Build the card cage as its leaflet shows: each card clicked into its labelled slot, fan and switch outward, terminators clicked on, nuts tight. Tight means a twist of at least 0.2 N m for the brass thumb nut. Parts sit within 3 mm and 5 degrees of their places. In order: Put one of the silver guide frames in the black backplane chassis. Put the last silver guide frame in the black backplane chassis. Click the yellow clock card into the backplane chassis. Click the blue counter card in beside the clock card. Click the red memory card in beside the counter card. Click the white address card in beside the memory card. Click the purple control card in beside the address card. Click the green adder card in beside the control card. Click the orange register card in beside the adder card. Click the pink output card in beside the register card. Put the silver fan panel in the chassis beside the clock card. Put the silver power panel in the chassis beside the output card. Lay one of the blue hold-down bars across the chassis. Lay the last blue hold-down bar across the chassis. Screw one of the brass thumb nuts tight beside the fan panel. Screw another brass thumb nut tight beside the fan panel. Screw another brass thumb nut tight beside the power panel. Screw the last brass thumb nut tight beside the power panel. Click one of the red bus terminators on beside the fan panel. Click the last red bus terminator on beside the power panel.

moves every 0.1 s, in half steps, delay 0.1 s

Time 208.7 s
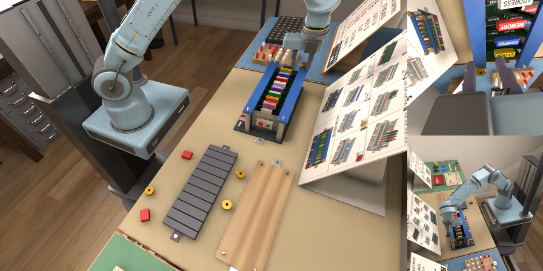C550 R567610403501600500406501533034e493530412

R433500417500438502500
R433500417500436502500
R433498417500436502500
R435500419500438502500
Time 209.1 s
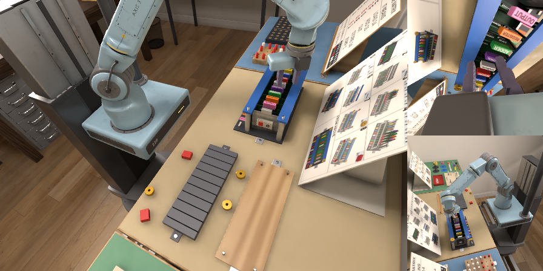C550 R553610385500600500401500486034e484520400

R433500417500438500500
R432500414500436500500
R433498417500436502500
R437500419500438502500
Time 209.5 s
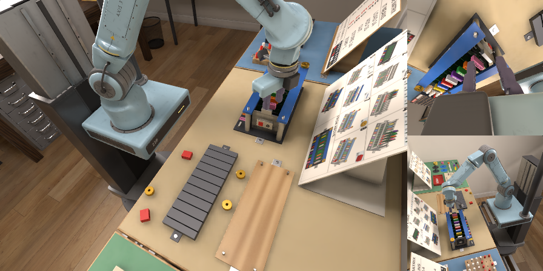C550 R538610366500600500419501442034e474514387

R433500417500436502500
R435498419500438500500
R433500417500436500500
R435502417498438500500
